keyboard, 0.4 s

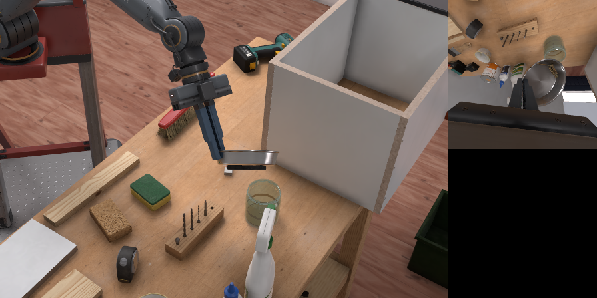R 10 927 976, 30 76 -57, 86 4 50, 5. Camera 1186, 2 68 73, 100 -2 0

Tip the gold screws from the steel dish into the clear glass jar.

> d3 f2 s4 i2 e7 l5 x5
